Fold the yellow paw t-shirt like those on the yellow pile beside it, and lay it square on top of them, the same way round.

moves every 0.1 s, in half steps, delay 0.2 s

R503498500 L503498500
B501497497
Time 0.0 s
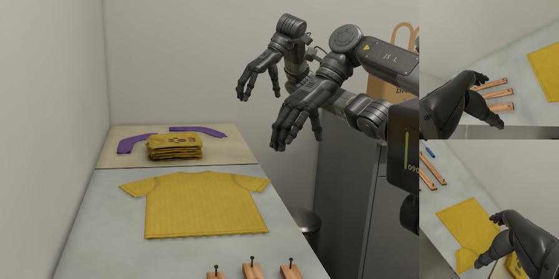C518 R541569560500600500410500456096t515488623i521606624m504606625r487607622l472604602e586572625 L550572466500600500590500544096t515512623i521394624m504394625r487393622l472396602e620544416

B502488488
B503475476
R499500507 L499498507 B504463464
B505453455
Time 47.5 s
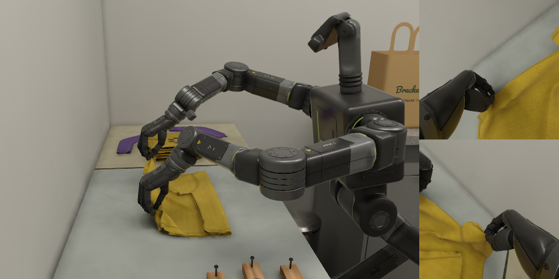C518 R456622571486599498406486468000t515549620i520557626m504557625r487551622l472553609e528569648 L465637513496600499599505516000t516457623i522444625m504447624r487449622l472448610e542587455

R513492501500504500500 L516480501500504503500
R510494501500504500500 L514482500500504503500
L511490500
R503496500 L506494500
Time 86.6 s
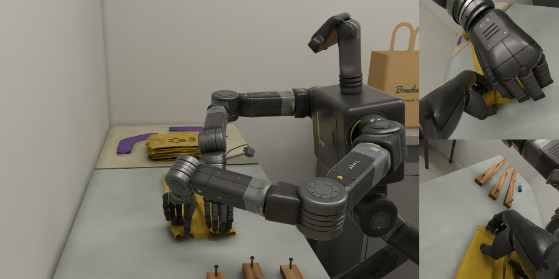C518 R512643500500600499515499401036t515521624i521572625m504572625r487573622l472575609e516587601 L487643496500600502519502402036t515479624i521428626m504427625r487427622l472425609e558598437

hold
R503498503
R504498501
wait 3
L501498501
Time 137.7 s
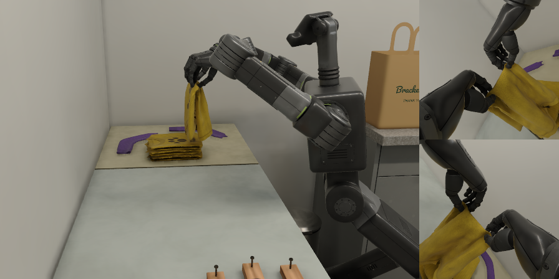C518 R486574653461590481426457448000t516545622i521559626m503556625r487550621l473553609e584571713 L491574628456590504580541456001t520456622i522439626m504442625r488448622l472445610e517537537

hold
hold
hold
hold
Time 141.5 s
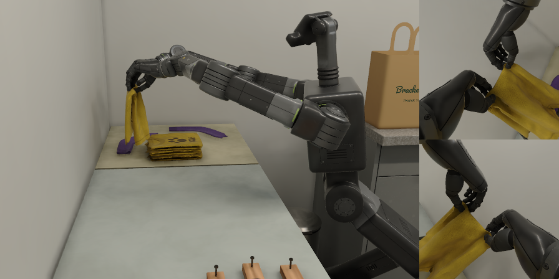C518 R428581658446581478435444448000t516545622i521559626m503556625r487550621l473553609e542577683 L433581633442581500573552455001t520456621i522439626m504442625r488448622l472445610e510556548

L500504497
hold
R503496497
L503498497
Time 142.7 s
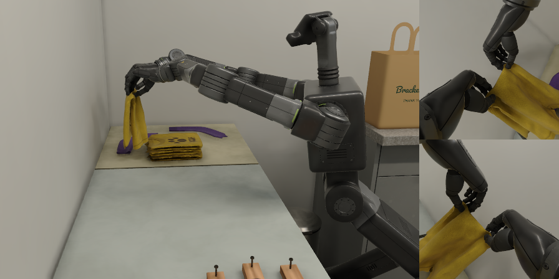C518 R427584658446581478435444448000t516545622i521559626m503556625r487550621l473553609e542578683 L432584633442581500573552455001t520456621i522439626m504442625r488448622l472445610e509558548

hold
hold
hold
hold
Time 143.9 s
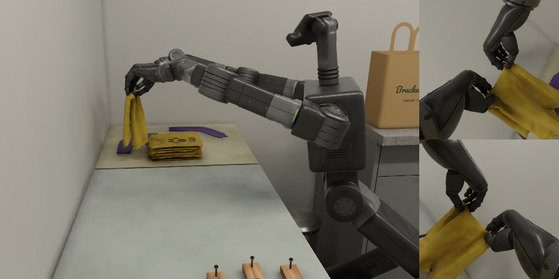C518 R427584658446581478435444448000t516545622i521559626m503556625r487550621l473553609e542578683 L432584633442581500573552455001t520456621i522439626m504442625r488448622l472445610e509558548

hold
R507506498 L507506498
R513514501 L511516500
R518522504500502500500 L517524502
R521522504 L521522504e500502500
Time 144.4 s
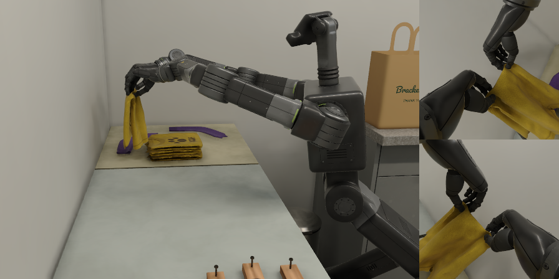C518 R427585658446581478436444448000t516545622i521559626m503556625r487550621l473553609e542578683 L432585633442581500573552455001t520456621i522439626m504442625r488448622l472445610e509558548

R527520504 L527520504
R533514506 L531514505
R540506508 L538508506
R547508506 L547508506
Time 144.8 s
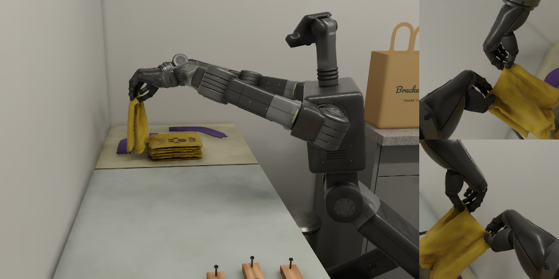C518 R431590659446582479435444449000t516545622i521559626m503556625r487550621l473553609e546582689 L436590634442581500573552455001t520456621i522439626m504442625r488448622l472445610e509558548

R550510506e542504537 L550508506
R550510506 L550508506
R548508507 L547508506
R548510507 L548512507
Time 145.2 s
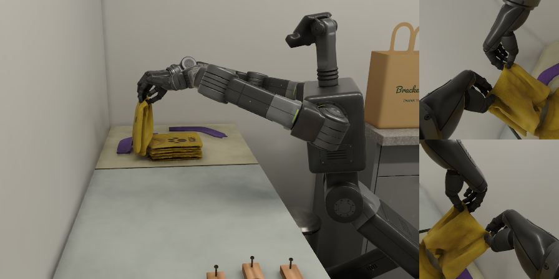C518 R438592661446581479435444449000t516545622i521559626m503556625r487550621l473553609e554584697 L443592636442581500573552455001t520456621i522439626m504442625r488448622l472445610e509557547

R545510508 L545512508
R544512506 L544514506
R540514505 L541516503e503498508
R538516503 L538516503e503498508
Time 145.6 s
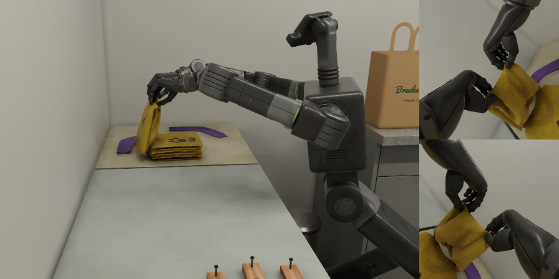C518 R448594663446581479435444449000t516545622i521559626m503556625r487550621l473553609e563585704 L453595638442581500573552456001t520456621i522439626m504442625r488448622l472445610e510557548

R534516502 L534516505e503502511
R530518504 L530518504e500508508
R526514502 L526514502e497514506
R521512501 L521512501
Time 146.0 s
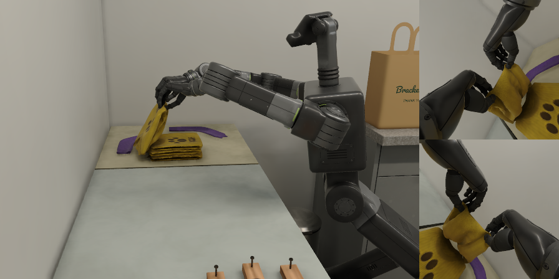C518 R456598664446581479435444449000t516545622i521559626m503556625r487550621l473553609e570587708 L461598640442581500573552455001t520456621i522439626m504442625r488448622l472445610e510557549

R513506501 L514506500
hold
hold
R501496496 L500498497
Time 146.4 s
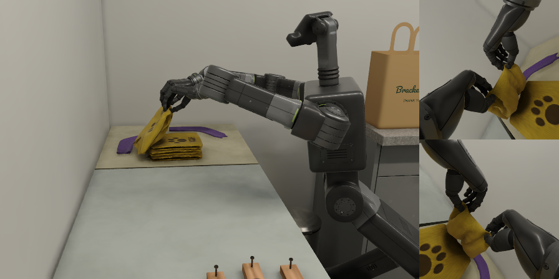C518 R460601665446581479435444449000t516545622i521559626m503556625r487550621l473553609e574588710 L465601640442581500573552455001t520456621i522438626m504442625r488448622l472445610e510559550

hold
hold
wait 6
R510500501500498500500 L510500498501500501500e497510500
R518504501 L518506501e494520500
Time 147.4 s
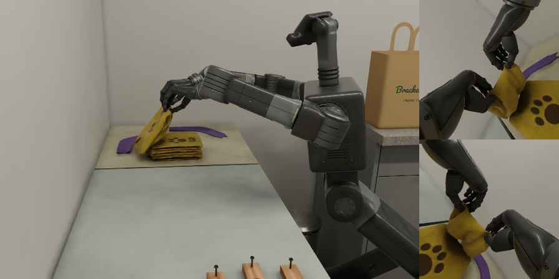C518 R460601665446581479435444449000t516545622i521559626m503556625r487550621l473553609e574588710 L465601640442581500573552455001t520456621i522439626m504442625r488448622l472445610e510559550

R527508504 L526510502e492532503
R530512504500500503500 L528512505e492540509
R533516504 L533516504500502503500e492542509
R534518505 L534518505e493546513
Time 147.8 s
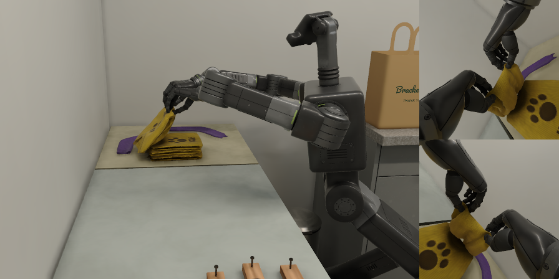C518 R463603666446581478436443449000t516545622i521559626m503556625r487550621l473553609e576589711 L468603641442581501573553456001t520456621i522438626m504442625r488448622l472445610e509562551

R537518505 L537518505500500503500e496544516
R537520505499500501500 L537522505e498548517
R538522506499500504500 L540524505499500504500e499550518
R540526505 L540526505e500554517
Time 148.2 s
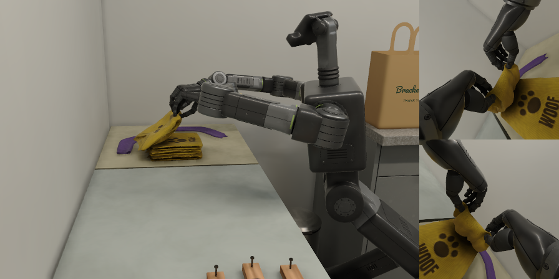C518 R470607668445581478436443449000t516545622i521559626m503556625r487550621l473553609e583590713 L475607643440580501572554455001t520456621i522438626m504442625r488448622l472445610e507571552

R540528505500500503500 L538528506499500504500e503554520
R538528503499500504500 L538528506499500504500e506554520
R535532503499500504500 L535532503499500504500e507554518
R531530505500500506500 L533530504500500506500e509544517
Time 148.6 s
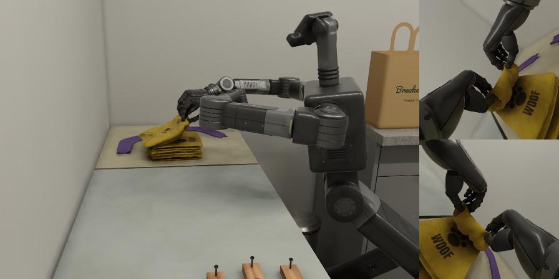C518 R477613669443579478438441449000t516545622i521559626m503556625r487550621l473553609e592592715 L482613644438579500570555455001t520456621i522438626m504442625r488448622l472445610e507581555

R530530504500500506500 L530532504500500506500e509544517
R527530504499500504500 L527532504499500504500e510548515
R523528502 L523530502e513554512
R518524501 L518526501500500503500e513550510
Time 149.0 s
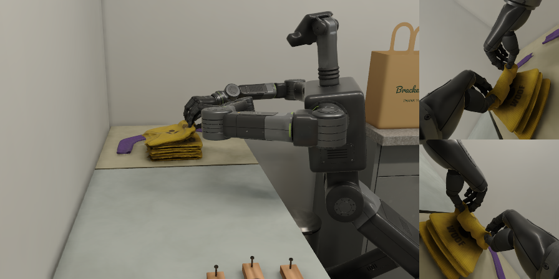C518 R483619670440577477440438449000t516545622i521559626m503556625r487550621l473553609e599594716 L488619645436577500568557455001t520456621i522438626m504442625r488448622l472445610e509590559

R516522498 L514522500e510536507
R513520498 L514520500
R507510498 Lm500506498
hold
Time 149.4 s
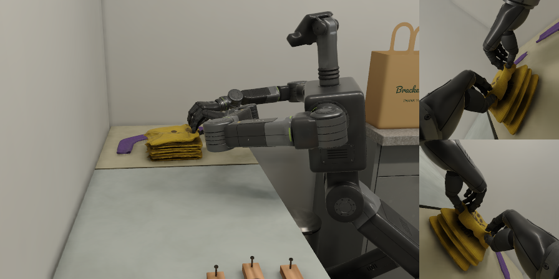C518 R487625671440576477440438450000t516545622i521559626m503556625r487550621l473553609e603596716 L492625646435576500568558455001t520456621i522438626m504442625r488448622l472445610e511600560

hold
hold
hold
hold
R500496497
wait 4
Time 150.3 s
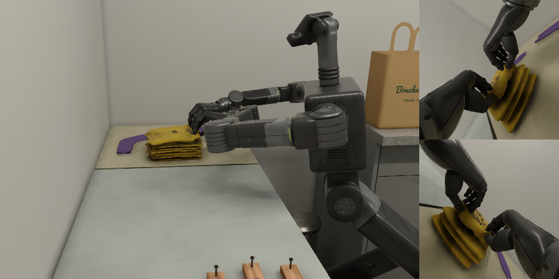C518 R487626671440576477440438450000t516545622i521559626m503556625r487550621l473553609e604597716 L492626646435576500568558455001t520456621i522438626m504442625r488448622l472445610e511601561

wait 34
R503498497500500503500 L503500497
R504500498 L504502498499500499500
R504502501500500503500 L506504500497500500500
R504502501500500503500 L504502501499500501500e507516507
R504502501 L506504500e509524505
R506502500 L506502500e507524504
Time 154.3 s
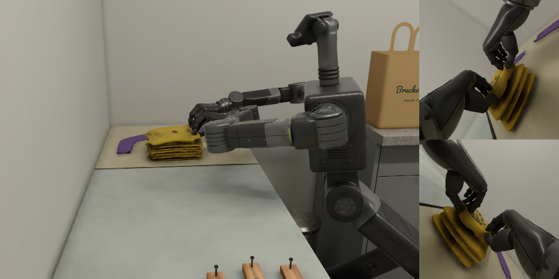C518 R487626671439576476441437450000t516545622i521559626m503556625r487550621l473553609e604598716 L493626646435576499568557454001t520456621i522438626m504442625r488448622l472445610e511601561

Rt501510496i500488496m501496498r500502500l499502500 L504500498501500501500t497490496i499514495m501504498r500498500l500498500
Rt500499500i500495498m501500499r500506500l499506500 Lt496501501i499507498m500501500r500495500l500495500
R500496497501500501500t499491502i500499499m500503500r500509500l500505500 Lt495509503i500503499m500499500r500493500l500494500
R500498497t499490502i500500499m500503500l500506500 Lt495509502m500498500l500495500
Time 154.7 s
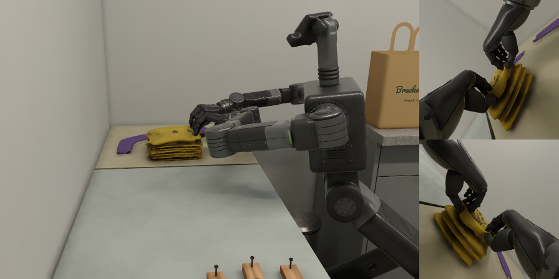C518 R488627672438575476442436450000t516544622i521559626m504556625r487551621l473553609e605599716 L493627647434575499567558454001t520456622i521438626m504442625r488447622l472445609e513605562

Rt499491502m500503501l500504500 Lt496508501i500502499
Rt499493501i500503500m500503500r500503500l500505500 Lt497506501i500500499m500498500r500498500l500497500
R503496497t499494500i500503500m500503500r500503500l500504500 L501496499t498506500i499497499m500497500r500497500l500496500
R503494497t500495500m500503500l500503500 Lt500502500r500497500
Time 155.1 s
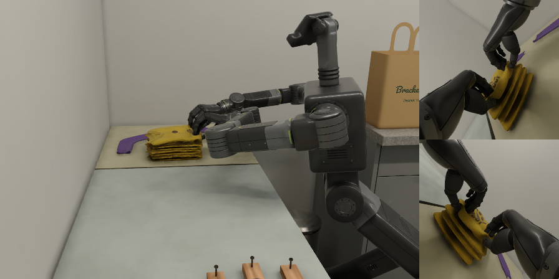C518 R488627672438575477442436450008t515536624i521559625m504559625r487559621l472560609e605599716 L493627647434575499567558454009t516465624i521440626m504441625r488441622l472439609e513605561

R503494497t500495500i500504500m500505500r500505500l500505500 L504494498t501503499i500495500m500495500r500495500l500495500
R503494497t500498500 Lt501501500m500497500l500497500
R504494498t500497500i500506500m500505500r500506500l500505500 L504494498t501504500i500495501m500495500r500494500l500495500
R504494498i500503500m500503500r500503500 L504494498r500497500l500497500
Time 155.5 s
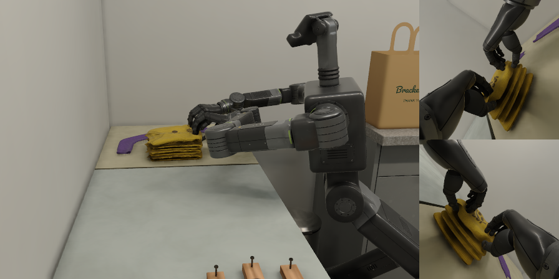C518 R488627672438575477442436450019t515528624i521562625m504563625r487563621l472565609e605599716 L494627647434575499567558454018t514470624i521437625m504437625r488437622l472434610e513605562

R506494497t500495500i500506500m500505500r500505500l500505500 Lt500506500i500494500m500494500r500494500l500494500
R506494497t500498500i500503500m500502500r501502500l500503500 L507496498t500502500i500498500m500498500r500498500l500498500
R506494497t500494500i500506500m500506500r501506500l500506500 L507496498t500506500i500494500m500494500r500494500l500494500
R507494498t500497500i500502500m500503500r500503500l500503500 L510494498t500502500i500498500m500498500r500498500l500498500
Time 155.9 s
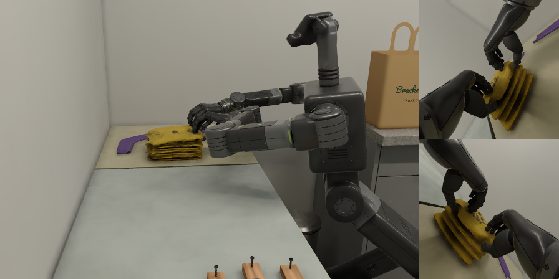C518 R489627672438575477442436450028t515525624i521568625m504568625r487569621l472571609e606598716 L494627647434575499567558454028t515475624i521432626m504432625r488431622l472429610e513605562

R510494498t500494500i500506500m500506500r500506500l500506500 L510494498t500507500i500494500m500494500r500494500l500494500
R510494498 L510496498t500505500
L507496498
R503496497
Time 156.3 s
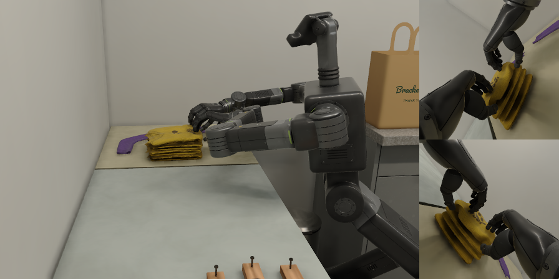C518 R490626672438575477442436449038t514520624i521573625m504574625r488574621l472576610e607598716 L496626647434575499567558454038t515479624i521427625m504427625r488426622l472424610e513605563

hold
hold
R506490497t501498500i500501500m500501500r500501500l500501500 L504492498t500501500i500499500m500499500r500499500l500499500
R507484498t501497500i500502500m500503500r500503500l500502500 L508484497t500502500i500498500m500498500r500498500l500498500
R511476500 L513476498t500502500i500498500m500498500r500498500l500498500
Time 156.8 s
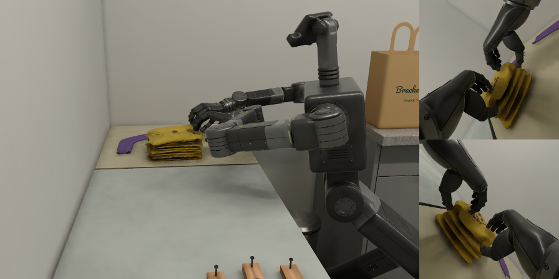C518 R491626672438575477442436450044t514517624i521577625m504577625r488577621l472579610e608597716 L496626647434575499567558454045t515483624i521424625m504424625r488423622l472421610e513605563

R511474500t500498500i500502500l501502500 L513474498t500502500i500498500m500498500r500498500l501498500
R511472500t500498500i500502500m500502500r500502500l501502500 L511472497t500503500i500497500m500497500r500497500l501497500
R509470503t500497500i500503500m500502500r500502500l500503500 L510472493
R506466503501502496500t500496500i500504500m500503500r500504500l500503500 L507468493498500496500t500504500i500496500m500496500r500496500l500497500e499480504
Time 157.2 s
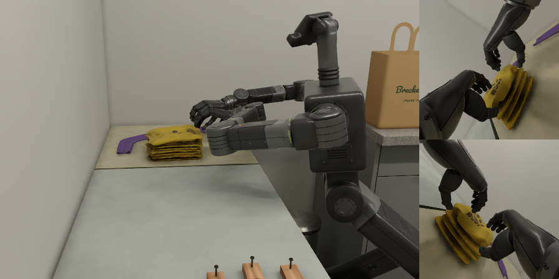C518 R493622673438575477442436450049t515515624i521579625m504579625r488580621l472581610e610595717 L498622647434575499567558454049t515485624i521422625m504421625r487421622l472419610e513604564

R501464501504502490500t500498500i500502500r500502500 L503464491500498489500t500502500i500498500m500498500r500498500e496468502
R497460506507504481500t500495500i500504500m500505500r500505500l500504500 L500460486501496482500t500505500i500495500m500495500r500495500l500496500e490456496
R495462511509508473500t500498500i500502500m500502500r500502500l500502500 L498462479501496473500t500502500i500498500m500498500r500498500l500498500e486454489
R492460517511510469500t500494500i500506500m500506500r500506500l501503500 L497460472502496469500t500506500i500494500m500494500r500494500l500497499e484454482
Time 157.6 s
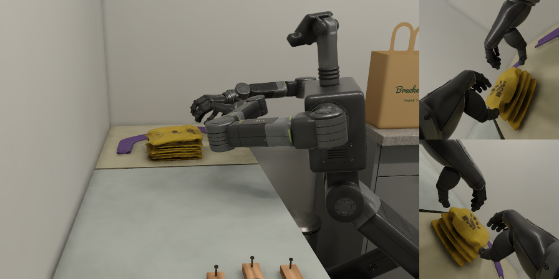C518 R494616674440577478440438449056t515511624i521583625m504582625r488583621l472585610e611591717 L499617646437577498569556454056t515489624i521418625m504417625r487417622l473415610e513600564

R489460523511512469500t500498500i500502500m500502500r500502500l500501500 L496460466501496467500t500502500i500498500m500498500r500498500e484454476
R489458529512512470500t500493500i500506500m500507500r500506500l500506498 L496460460501494467500t500507500i500493500m500493500r500494500l500494498e484454473
R489462529512510470500t500498500i500502500m500502500r500501500l500502499e450484497 L496462460501494467500t500503500i500498500m500498500r500498500l500499500e485456469
R489462529511510471500t500493500i500507500m500506500r500506500l500506498 L496462460501494470500t500507500i500493500m500493500r500493500l500496499e487458468
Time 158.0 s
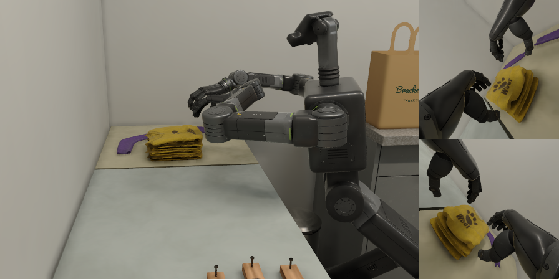C518 R493610678455588487426455450066t515507624i521587625m504587625r488588621l473589609e605589717 L499610642453588498580541457066t515493624i521413626m504412625r487412622l472411609e509591560

R489462529509510473500t500498500i500502500m500501500r500502500l500502499 L496462460501496473500t500503500i500498500m500498500r500497500e488458466
R489468529505510477500t500493500i500507500m500507500r500507500l500506498 L496468458502494477500t500507500i500493500m500493500r500493500l500493497e489460465
R486470529502510483500t500498500i500502500m500502500r500502500l500502499 L496470458502492483500t501503500i500497500m500497500r500497500l500496498e491460463
R486472529501510487500t500493500i500507500m500507500r500507500l500506497 L496472458503492486500t501507500i500493500m500492500r500493500l500494497e492458459
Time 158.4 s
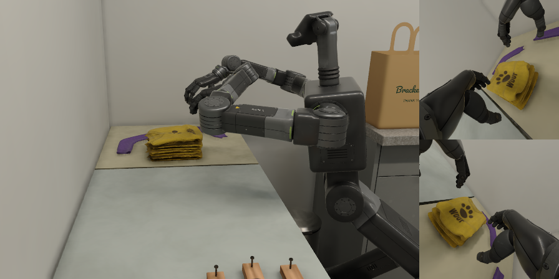C518 R491603685473596496415475453077t515501624i521593625m504592625r488593621l472594607e595586716 L499603634473596497589524460078t514500624i521407626m504407625r487406622l472407608e506582553

R486474529501508487500t500498500i500502500m500503500r500503500l500502499 L496474458504494487500t500503500i500497500m500497500r500497500l500497498e495460462
R486474526500508489500t500493499i500506500m500508500r500508500l500505498 L495476459503494489500t500506499i500494499m500493500r500493499l499493497e495464456
R486478523500508489500t500497500i500502500m500503500r500503500l500501500 L495478462501494490500t500503499i500497499m500497500r500496499e498464462
R488482521501506490500t500493499i500506499m500507500r500506500l500505497 L496482466501496490500t500505499i500495499m500494500r500494500l499493497e499468466
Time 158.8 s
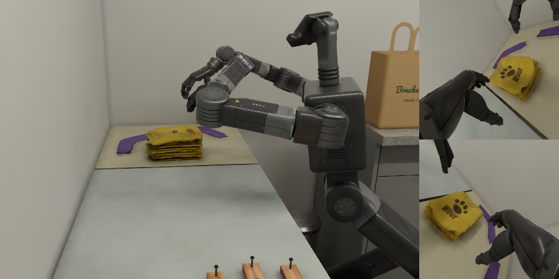C518 R489598690483598498411483458088t515495624i521599625m504598625r487598622l472598605e588583715 L498599627483598497592515464091t515506625i521400626m504401625r487400622l473403606e505574545

R491484519501506493500r500504500 L498484470501496493500r500497500e499478469
R496490510 L500490480501498496500e500490483
R500494503 Lt500501500e501492496
hold
